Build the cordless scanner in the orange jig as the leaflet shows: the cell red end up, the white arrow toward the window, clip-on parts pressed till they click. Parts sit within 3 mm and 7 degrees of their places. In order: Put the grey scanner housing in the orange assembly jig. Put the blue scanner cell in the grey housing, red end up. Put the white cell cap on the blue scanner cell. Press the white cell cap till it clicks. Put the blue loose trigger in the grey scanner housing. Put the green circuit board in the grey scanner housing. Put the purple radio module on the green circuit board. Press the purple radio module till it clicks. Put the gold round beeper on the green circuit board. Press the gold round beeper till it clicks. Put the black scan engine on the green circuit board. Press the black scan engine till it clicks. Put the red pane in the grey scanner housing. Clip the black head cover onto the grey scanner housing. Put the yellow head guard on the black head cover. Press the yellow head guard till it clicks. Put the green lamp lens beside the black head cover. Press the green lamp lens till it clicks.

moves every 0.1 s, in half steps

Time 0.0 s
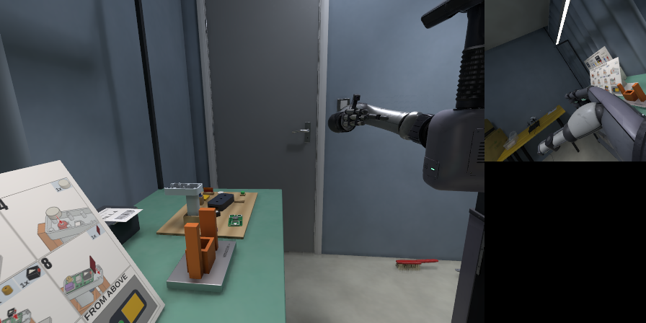C512 R586505405551502414416483449080t513490603i518589604m503590605r489590602e630506511

R501500497
R501494497
R501482497e500484500
R501464497e500466500
R501448497e500448500
R501436497e502440499
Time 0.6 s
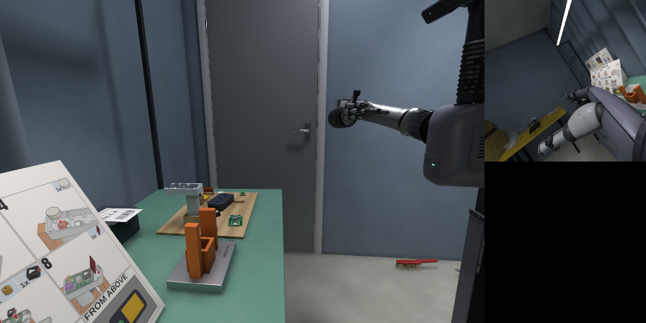C512 R586500405551502414416483449080t513490603i518589604m503590605r489590602e630501511

R501438497e502442499
R501444497e500448500
R501446497e500448500
R499448498e500448500
R501448497e500448500
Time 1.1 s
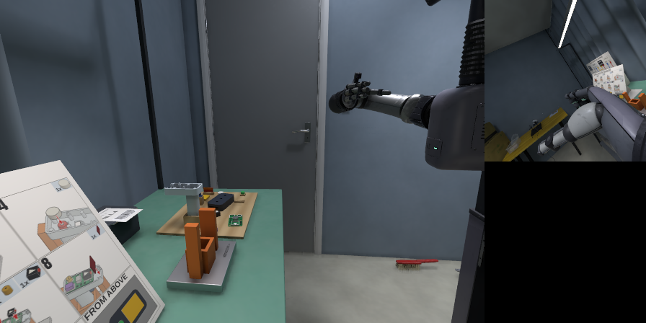C512 R586488405551502414416483449080t513490603i518589604m503590605r489590602e630489511

R500456496e498452501
R500468496e498462501
hold
hold
hold
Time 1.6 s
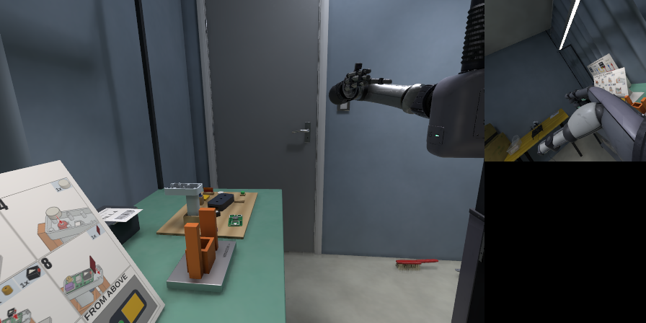C512 R586482405551502414416483449080t513490603i518589604m503590605r489590602e630482511

hold
R501498497 B502503501
B507509502
B513517503
B519525505
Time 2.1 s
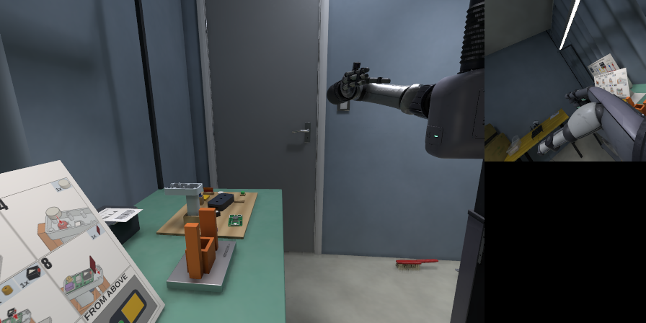C512 R582481401552502415416483449080t513490603i518589604m503590605r489590602e626482508

B524532506
B528538508
B532544509
B536549510
B539553510
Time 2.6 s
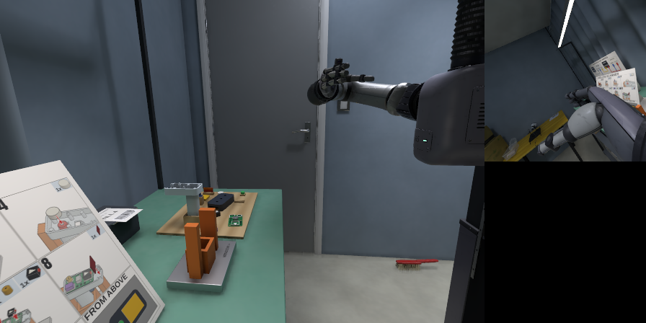C512 R561481382555502416418483446080t513490603i518589604m503590605r489590602e603482491

B541556511
B543559512
B544560512
B544560512
B543558511
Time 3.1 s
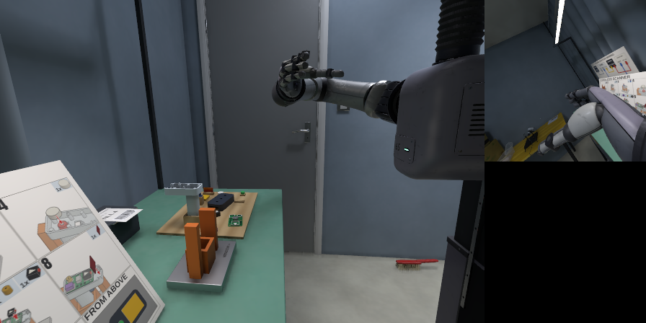C512 R532482354558502419420483442080t513490603i518589604m503590605r489590602e571482466

B542556511
B540554511
B537550510
B533545509
B529539508
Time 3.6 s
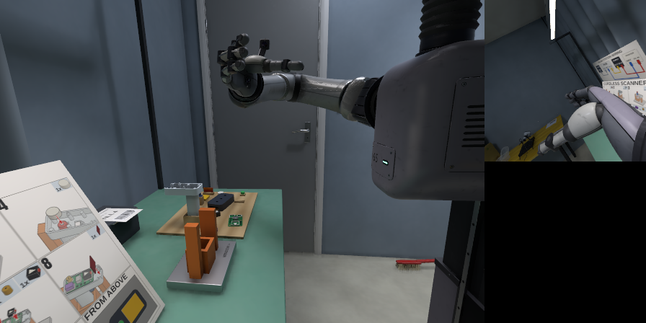C512 R509482330561502421422484440080t513490603i518589604m503590605r489590602e543482442

B525534507
B520527505
B514519504
B508511502
hold
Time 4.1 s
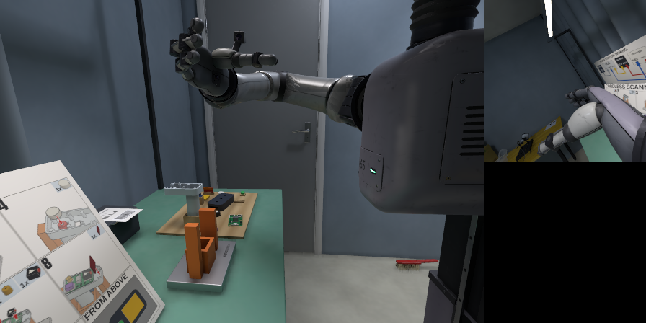C512 R499482319562502422423484439080t513490603i518589604m503590605r489590602e530482430

hold
hold
hold
hold
hold
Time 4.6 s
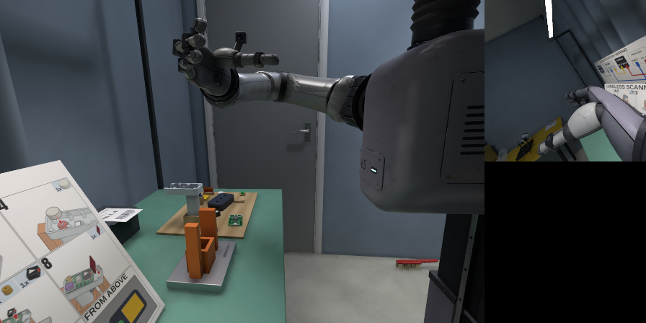C512 R500482320562502422423483439080t513490603i518589604m503590605r489590602e530482430

hold
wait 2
Rr500497501
Ri501500500m501500500r500480499
Ri502500500r501451484
Rm502500500r502450462
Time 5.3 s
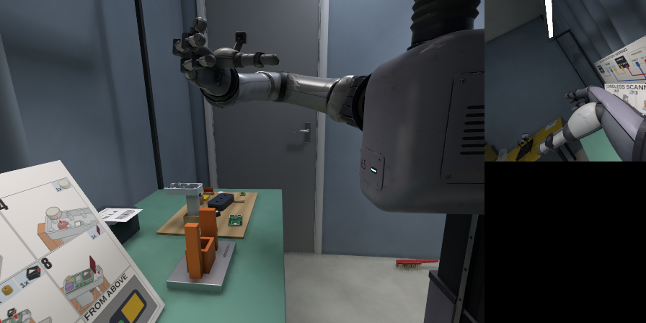C512 R500482320562502422423483439080t513490603i519589604m504590605r489564600e530482430

Rr502469458
hold
hold
Rr500500495
hold
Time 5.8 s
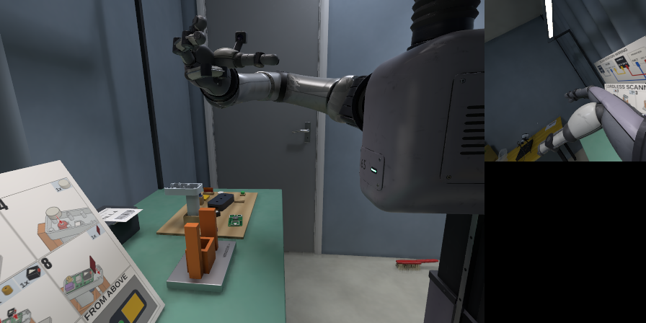C512 R500482320562502422423483439080t513489603i520589604m505590605r491533558e530482430

R494502494502504496500
R477508491506512491500
R454518484511522484500e493480490
R429532482518534476500e490470485
R406552484527548468500e489460479
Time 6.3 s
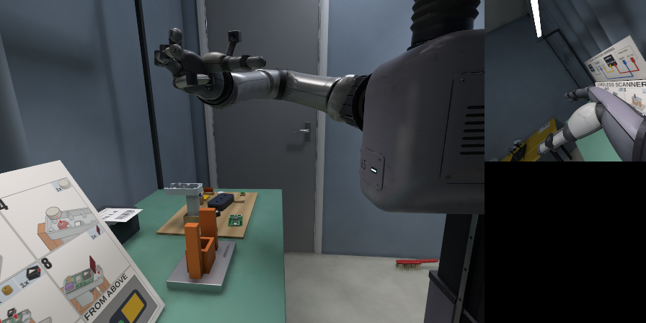C512 R493484318553501415416493447080t513489603i520589604m505590605r491534556e529479429

R388572496537562462500e491452475
R373592518547574458500e495442470
R367608548554584455500e498434463
R368620588562594453500e503428460
R381622632569602453500e508424457
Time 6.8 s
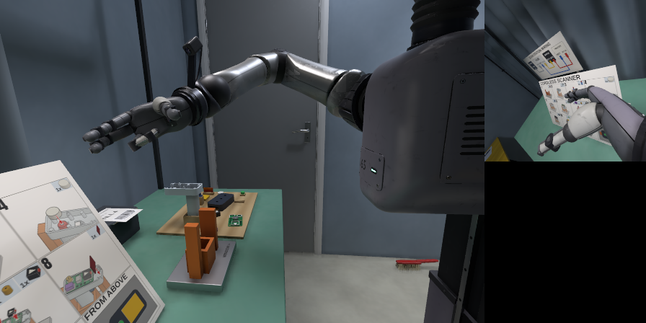C512 R462507326500528404407534510080t513489603i520589604m506590605r491534556e528464421

R402612676575608454500
R433590713577610457500
R466560734575610461500e528424448
R502526739571608463500e533430448
R532496727565604468500e534434449
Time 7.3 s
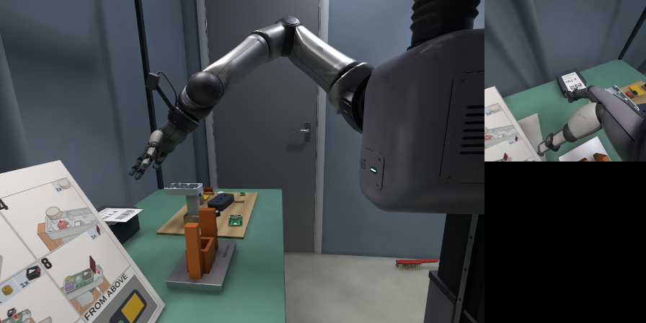C512 R450525374455576453459529586080t513489603i520589604m506590605r491534556e534449411

R555474703557596470500e533444452
R567462669549584476500e531452459
R566458631537568481500e525464465
R557462592528552484500e520472473
R540472558518534491500e511482481
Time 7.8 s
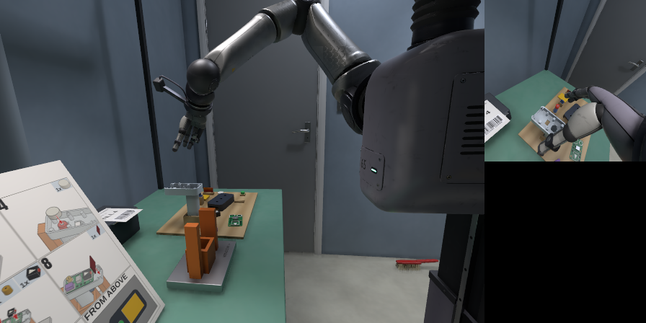C512 R461519405456590500510504599080t513489603i520589604m506590605r491534556e539442405

hold
R508494509
R502498499502502499500
hold
hold
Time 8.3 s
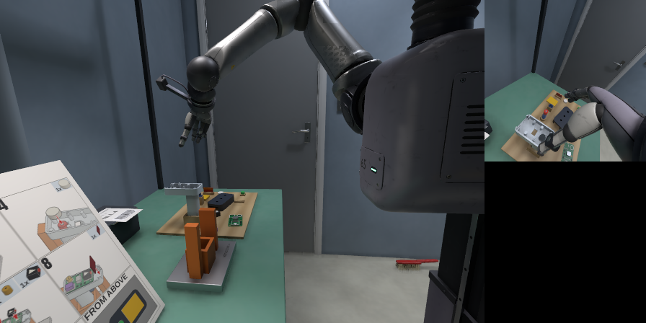C512 R464517409458591508518500598080t513489603i520589604m506590605r491534556e540441404

R501500497
hold
hold
R502498496
hold
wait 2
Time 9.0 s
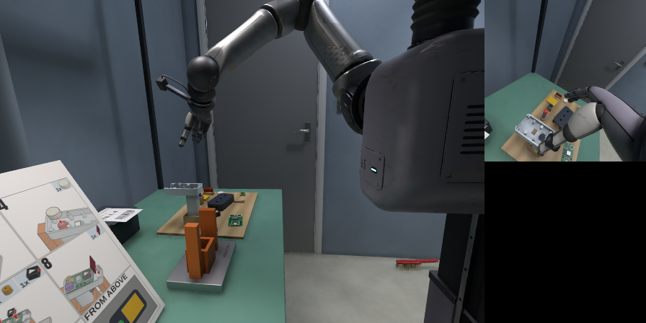C512 R464517409458591508518500598080t513489603i520589604m506590605r491534556e540441404

R507510496t500503501i500495501m500497500
R513526494t500505501i500494501m500495500
R511560495m500495500
R505588497t500504501i500499500m499500500
R496612498t500510502i500495501m500496501r500500499
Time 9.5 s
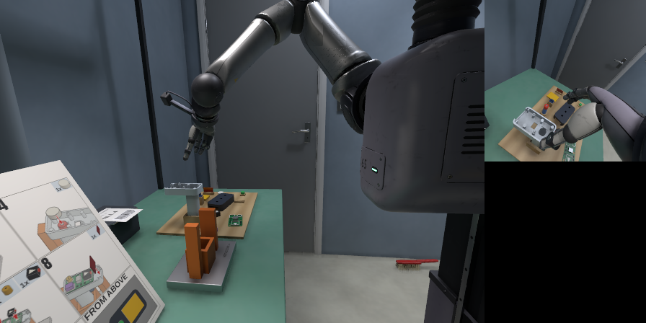C512 R465528409458591508518500598076t513495605i520583605m505585605r491534556e536443404

R492614498t500501500i500499500m500498500
R492594498t500507501i500496501m500496500
R494564499t500515501i500493501m500492500r500500498
R497532499t500497499i500502500m500501500r500500501
R499512498m500503500r500500501
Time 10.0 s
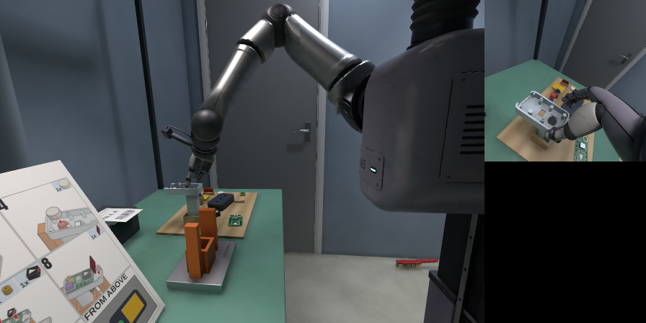C512 R464544409458591508518500598063t513504606i520579606m505580606r491533555e525450403

R501502497
Ri500502499
hold
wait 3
R501496497
hold
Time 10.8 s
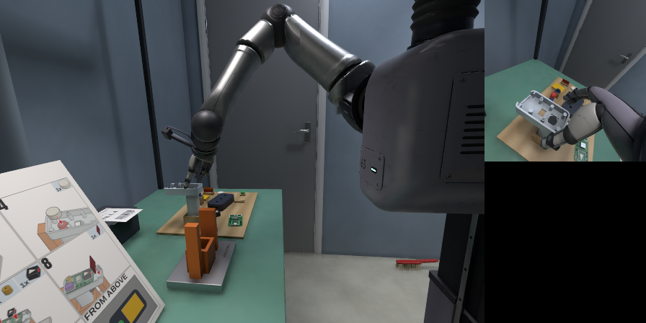C512 R464544409458591508518500598073t513496604i520583605m505583606r491534555e524450402

hold
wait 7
R498504501
R495510503
R488522508
R484530508
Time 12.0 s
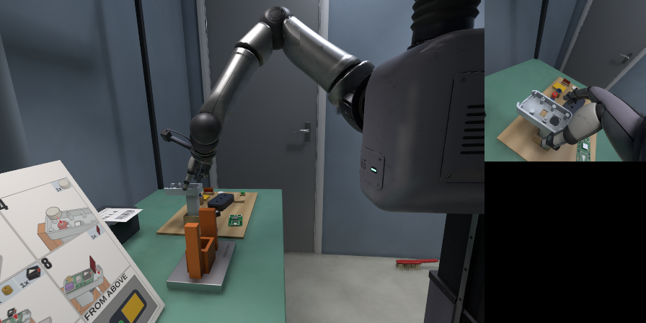C512 R463546410458591507518500598073t513496604i520583605m505583606r491534555e523451403

R483530506
R488522503499498498500
hold
R499504498
hold
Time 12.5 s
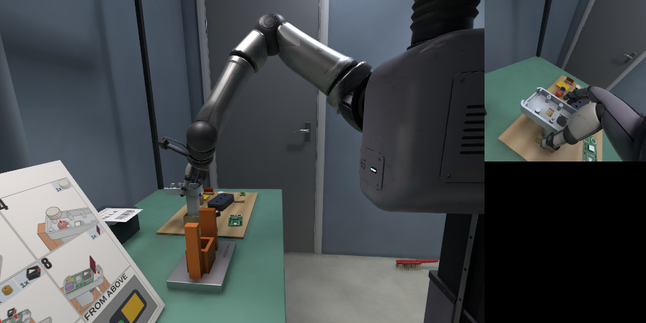C512 R460550411459591507517501599073t513496604i520583605m505583606r491534555e520455403

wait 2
Rt500505500i500495500m500497500
Rm500496500
Rt500505500i500495500m500496500
Rt500505500i500495500m500496500
Rt500505500i500495500m500496500
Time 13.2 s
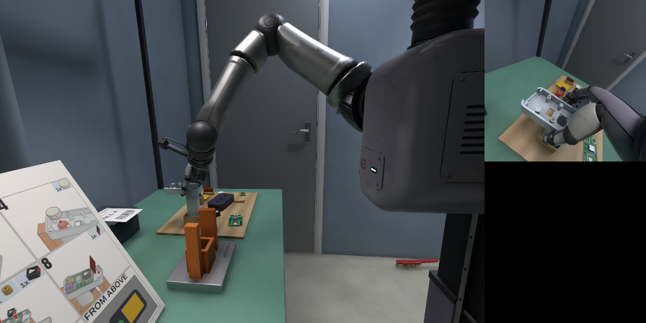C512 R460550411459591507517501599062t513502604i520576605m505578606r491534555e520455403

Rt500505500i500495500m500495500
Rt500505500i500495500m500495500
Rt500504500i500495500m500495500
Rt500504500i500495500m500495500
Rt500499500i501500500m500495500
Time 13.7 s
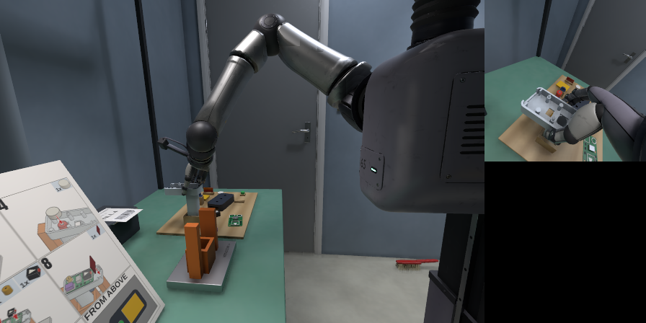C512 R460550411459591507517501599050t513508604i520570605m505571606r491534555e520455403

Rm500495500
Rt500505500i500498500m500498499
Rt501518498i499492499m500494498r500500498
Rt502529495i498487498m500489497
Rt502530494i499486498m500487497r500500497
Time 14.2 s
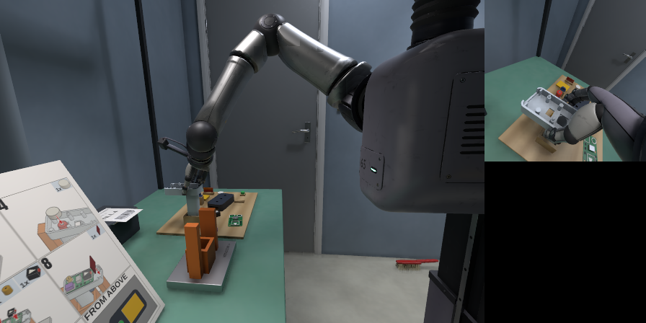C512 R460550411459591507517501599046t513510604i520569605m505569605r491534554e520455403

Rt502530493i499484498m500485497
Rr500500498
Rr500500498
Rr500500498
hold
Rm499485496r500501498
R501492497
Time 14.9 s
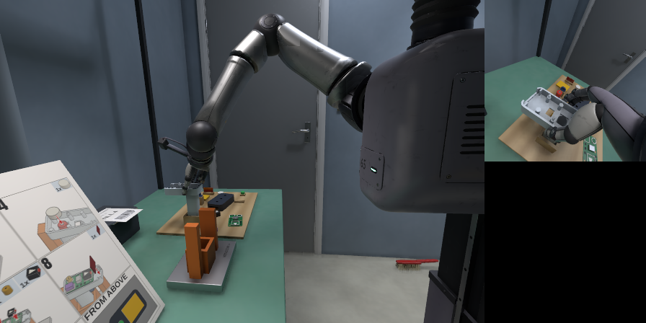C512 R460550411459591507517501599046t513510605i520569605m505569605r491534549e520455403

R501486497
R501472497r500501498
R503460498
R502448499
R502440496500502500500
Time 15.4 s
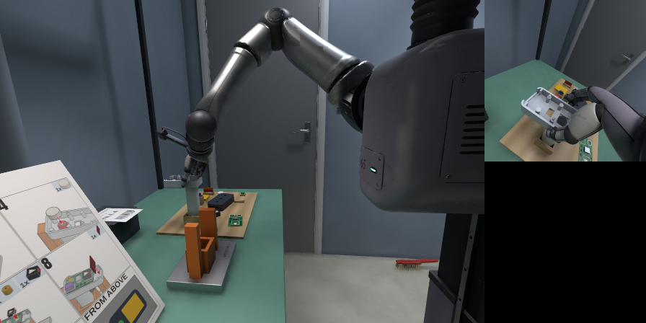C512 R460543411459591507517501599046t513510605i520569605m505569605r491535547e523452403

R503420491502506499500
R505400482502514499500
R510396467501526502500
R513408454501538502500
R516430444500544500500
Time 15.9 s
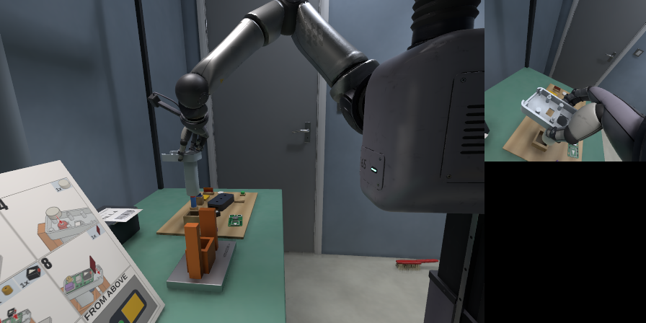C512 R462524406460591514533500594046t513510605i520569605m505569605r491535547e530444400

R515448443500546500500
R516464444499548498500
R516474444500548500500
R516482444500548500500
R516486444500546500500
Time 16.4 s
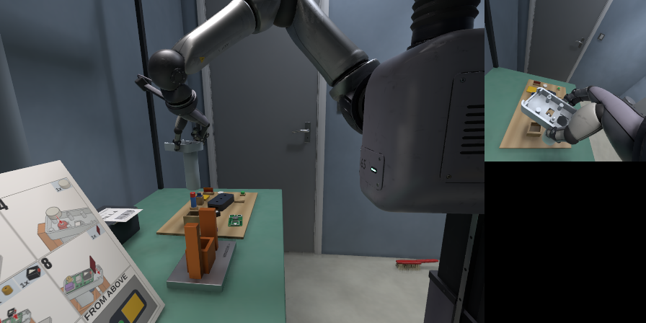C512 R466517395467591527564500577046t513510605i520569605m505569605r491535547e526443390

R516488444500546500500
R516490444500548500500
R516490444500548500500
R516492444500548500500
R516492447500546500500
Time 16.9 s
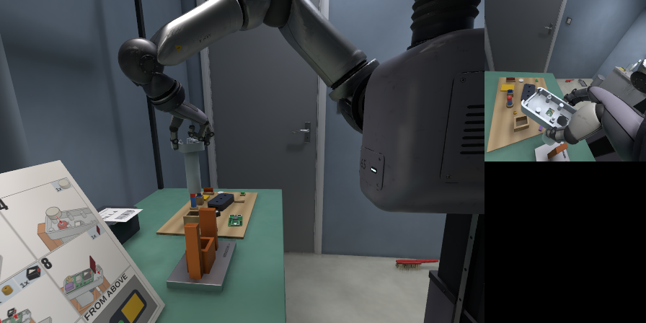C512 R470515383479591536587500550046t513510605i520569605m505569605r491535547e521445382

R516492447500546500500
R516494447500546500500
R517498446500548500500
R517504446500548500500
R517512446500548500500
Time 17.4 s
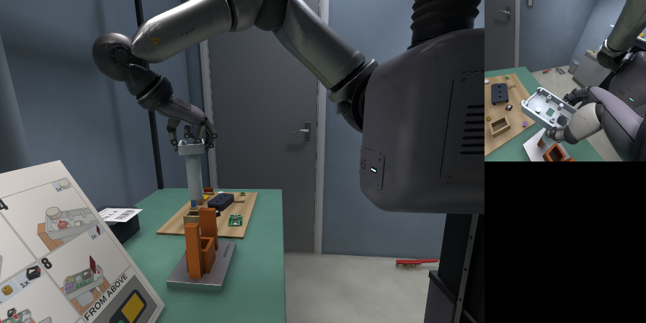C512 R474515372493591542599500516046t513510605i520569605m505569605r491535547e516449376

R516526444498548501500
R515544445500546500500
R512568452501538502500e465544508
R510584460500530500500e457558530
R507578474e461558539
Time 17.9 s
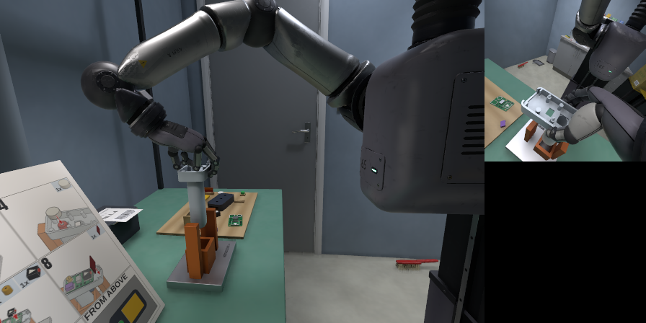C512 R477528362505590542599501487046t513510605i520569605m505569605r491535547e510457375

R504558488498508501500
R502530496
hold
hold
hold
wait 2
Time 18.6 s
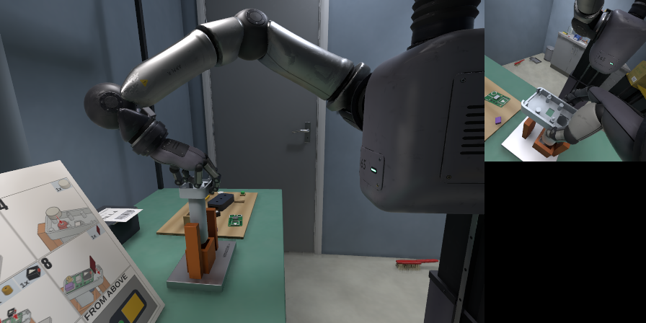C512 R477533361505591542599501485046t513510605i520569605m505569605r491535547e506462378

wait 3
R501500497
R501502497
R501504497502500499500
R501508497
R501510497
R501512497
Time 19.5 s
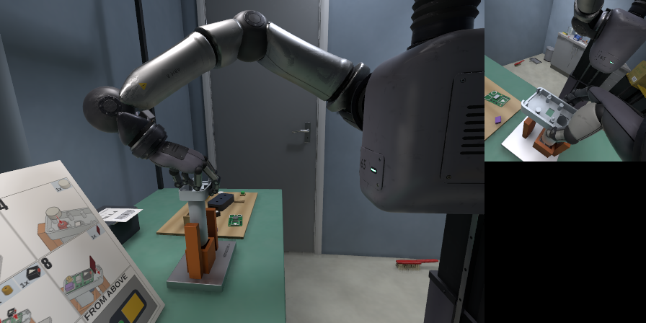C512 R476535361506590542599501485046t513510605i520569605m505569605r491535547e506463377

R502512499
R502514499
R502514499
R502514499
R502512499
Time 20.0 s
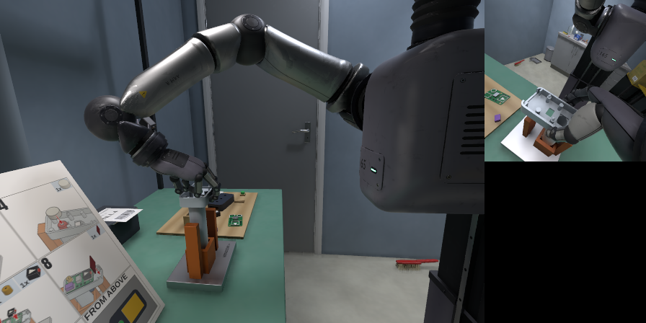C512 R476538361506590542599501485046t513510605i520569605m505569605r491535547e505464377

R502512499
R503512498
R503512498
R502512499
R502512499
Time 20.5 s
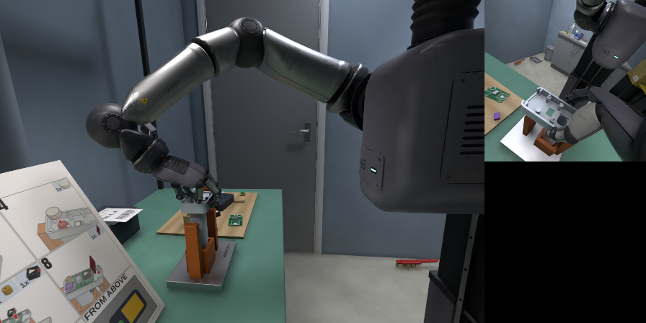C512 R477541361506590542599501485046t513510605i520569605m505569605r491535547e504466377

R502512499
R502512499
R502514499
R502514499t501529493m500485497r500501500
R502514499
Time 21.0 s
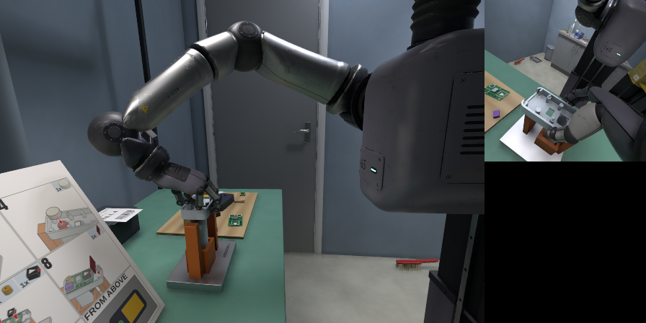C512 R477544361505590542599501485046t513510605i520569605m505569605r491536547e503468377

R502512499
R502512499e494514509
R502512499e496514512
R502512499e493516512
R501512497e495514508
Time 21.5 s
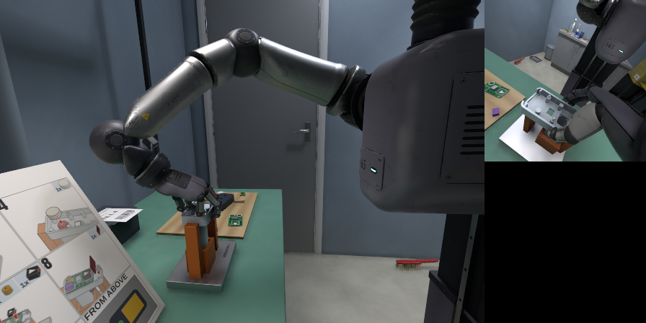C512 R477547361506590542599501485046t512510604i520568605m505569606r491536547e502470378

R502508496
hold
R502504499
hold
hold
R501498497
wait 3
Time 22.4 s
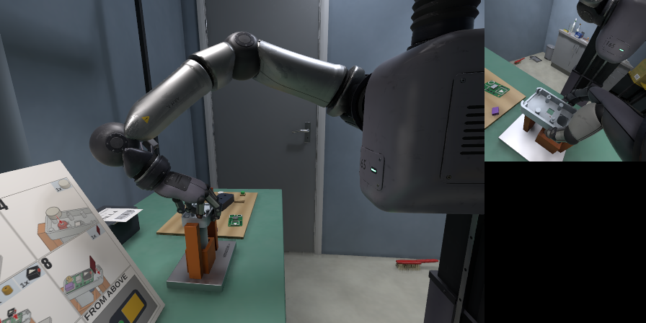C512 R477548361505590542599501485046t512510604i521568605m505569606r491536547e502471379

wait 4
Rt502526495i499487498m499488497
Rt501511499i499494500m500495499
Rt500499500i500501500m500501500
Rt500498500i500502500m500502500
Rt500497500i500503500m500503500
Rt500497500i500504500m500504500
Rt500491500i500509500m500509500r500499503
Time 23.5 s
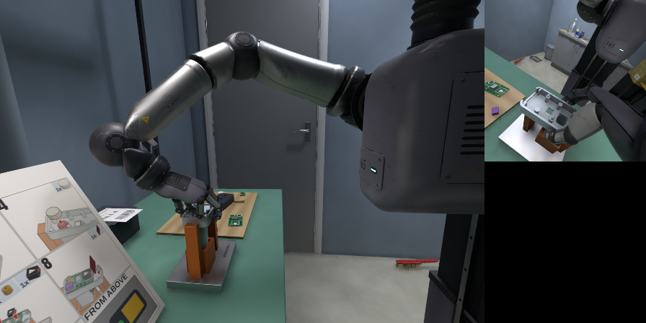C512 R476548361505590542599501485055t513505605i521573605m505573606r491536547e502471379

Rr500499504
Rr500499504
Rt500499500i499501500r500499504
Rr500499504
hold
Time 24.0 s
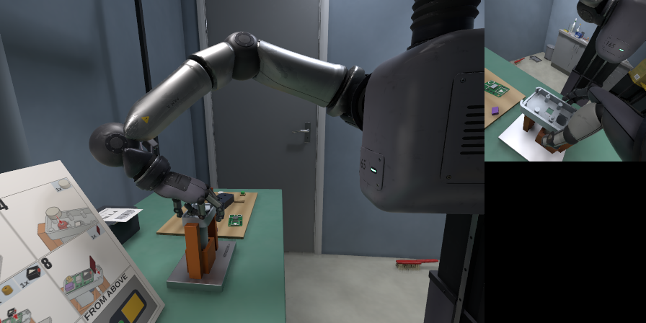C512 R476548361505590542599501485068t513499605i520579605m505580606r491534554e502471379

hold
Rr500500501
R502498499
R502490499
R502480499
R502462499
R502450499
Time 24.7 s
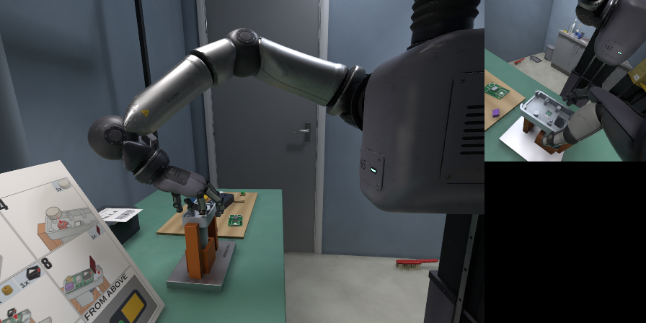C512 R476544361505590542599501485068t513499605i520579605m505580606r491534555e502470379

R502448499
R503458498
R502474499
R502488499
hold
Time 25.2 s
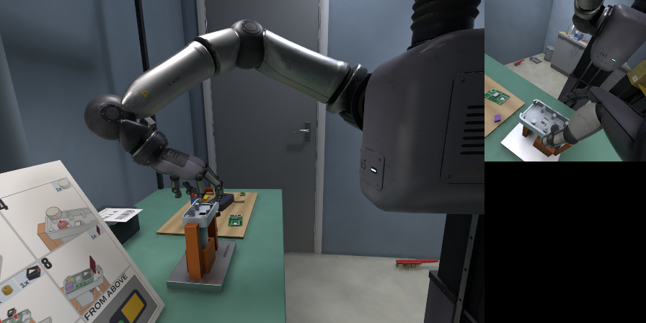C512 R477537361505590542599501485068t513499605i520579605m505580606r491534555e504466380

R502498499
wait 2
Rt500499500i500501500m500497499
Rt500497500i498504500m499481495
Rt500494499i495507499m499467481
Rt500492499i494508499m500463465
Rm500477468
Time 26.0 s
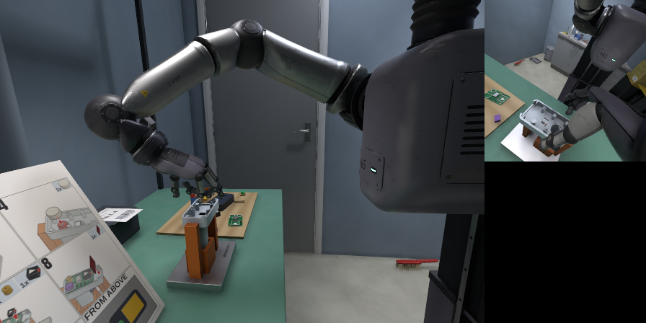C512 R477537361505590542599501485060t512493604i515587605m504546586r491534555e504466380

Rm500491478
Rm501498491
Rm501499495
hold
Ri499502499
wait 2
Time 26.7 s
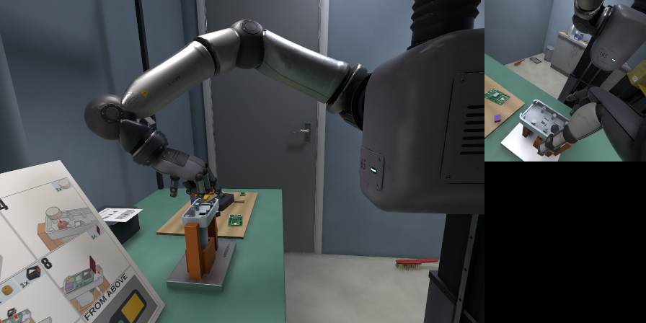C512 R477537361505590542599501485059t512490603i513587605m506536563r491534555e504466380

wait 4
R500488504500498500500t500513501i500491501
R500482514500494500500t500516501i500488501
R496484541502482499500t500514501i500490500
R492494565502472499500t500511500i500495499
R488504589504462500500t500513500i500494499
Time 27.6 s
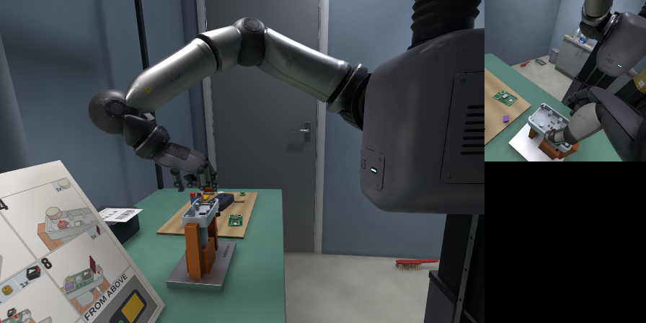C512 R475535368501590543600500496033t513508605i513573606m506536563r491534555e506464384

R486508600504456500500i500490500
R486510607504454500500t500503500i500490500
R486512607503452501500t500502500i500495500
R486512607504452502500i500497499
R486510607504452502500t501512498i501488498m500500498r500500499
